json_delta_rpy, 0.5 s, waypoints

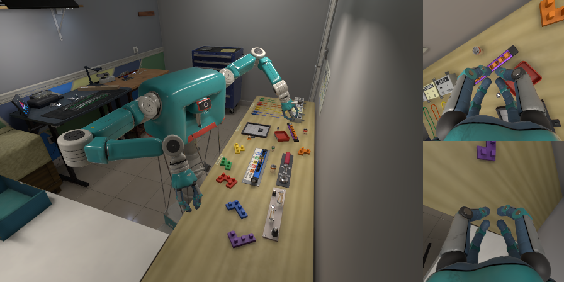R 423 -403 168, 45 -13 -88, 20 -95 24, 22, tips 0 -18 123, 17 0 123, 0 17 123, -18 0 123. L 390 524 136, 40 27 -88, 60 -80 3, 15, tips 0 14 123, 14 0 123, 0 -15 123, -14 0 123. Base. Camera 823 -766 745, -55 65 -52, 77 64 -2

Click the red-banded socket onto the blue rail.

{"right": {"position": {"x": 1.1, "y": -0.9, "z": -0.6}, "rotation": {"roll": 0.0, "pitch": 0.1, "yaw": 0.0}, "grip": 0.18, "thumb": {"thumb_x": 0.0, "thumb_y": 0.3, "thumb_z": -0.4}, "index": {"index_x": 0.1, "index_y": 0.0, "index_z": 0.1}, "middle": {"middle_x": 0.0, "middle_y": -0.1, "middle_z": 0.0}, "ring": {"ring_x": 0.1, "ring_y": 0.0, "ring_z": 0.3}}, "left": {"position": {"x": 3.8, "y": -0.3, "z": -1.5}, "rotation": {"roll": 0.0, "pitch": 0.1, "yaw": 0.0}, "thumb": {"thumb_x": 0.0, "thumb_y": 0.2, "thumb_z": 0.1}, "index": {"index_x": 0.2, "index_y": 0.0, "index_z": -0.1}, "middle": {"middle_x": 0.0, "middle_y": -0.1, "middle_z": 0.3}, "ring": {"ring_x": 0.1, "ring_y": 0.0, "ring_z": 0.0}}, "base": {"forward": 0.7, "left": -1.6, "turn_left": 3.4}}
